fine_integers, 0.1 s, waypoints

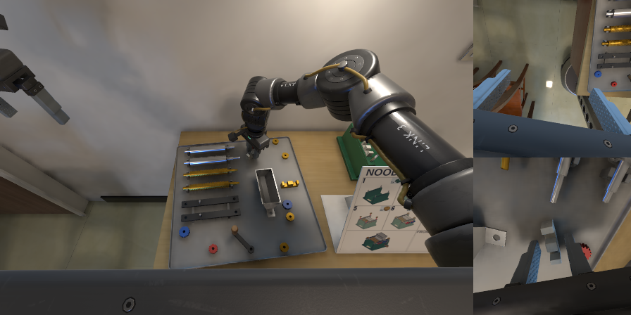R 587 -67 31, 0 -1 -100, 81 59 0, 34. L 420 401 395, 0 0 -100, -17 -98 0, 110. Base. Head 0 56. Camera 122 0 673, 57 0 -82, -1 -100 0
58672,-6676,3129,14244,27974,-80,3444,41989,40066,39540,31273,-2730,1,11000,0,0,0,-56,9698

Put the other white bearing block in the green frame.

58667,-6696,2996,14446,27923,-71,44,41893,40092,39580,31276,-2730,3,11000,1,0,1,-57,9698
